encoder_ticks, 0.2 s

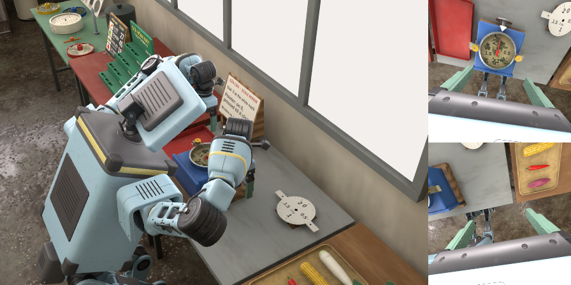R joints 26 123 39 117 -45 100 -136, 343 -330 385, 0 0 -100, 0 -100 0, 110. L joints 145 17 -76 92 -64 108 -97, 431 38 369, 0 0 -100, 0 -100 0, 110. Torso joints 355. Base. Camera -245 -1228 1397, 38 68 -62, 86 -50 -2
2346,3445,2490,3377,1531,3183,498,110,3700,2238,1180,3100,1315,3279,944,110,355,0,0,2048

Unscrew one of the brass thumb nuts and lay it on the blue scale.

2345,3447,2490,3378,1531,3182,499,110,3710,2282,1129,3145,1325,3233,822,70,356,0,0,2048
